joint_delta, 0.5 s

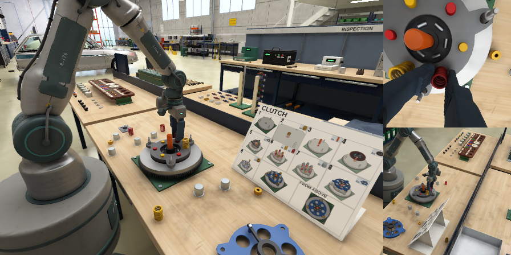R joints -23 22 120 0 37 11, 445 178 94, 0 0 -100, -19 98 0, 24. Torso joints 130. Base. Camera 273 -587 494, 28 86 -42, 95 -31 -1

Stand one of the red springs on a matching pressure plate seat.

R500500502500498500510 B500500500
